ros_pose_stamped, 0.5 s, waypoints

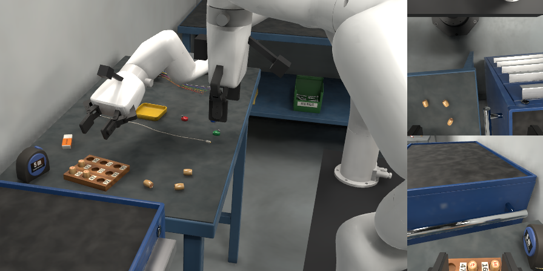R 661 72 115, 15 91 -37, 99 -16 0, 50. L 340 193 269, 0 0 -100, 0 100 0, 89. Camera 152 1022 645, 23 -86 -46, -96 -28 3
right_pose: {position: {x: 0.6613, y: 0.0720, z: 0.1147}, orientation: {x: -0.632, y: -0.536, z: -0.428, w: 0.361}}
right_gripper: {position: 0.0504}
left_pose: {position: {x: 0.3404, y: 0.1935, z: 0.2689}, orientation: {x: 0.000, y: -1.000, z: 0.000, w: 0.000}}
left_gripper: {position: 0.0890}

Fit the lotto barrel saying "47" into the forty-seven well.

right_pose: {position: {x: 0.6609, y: 0.0692, z: 0.1161}, orientation: {x: -0.631, y: -0.538, z: -0.426, w: 0.362}}
right_gripper: {position: 0.0503}
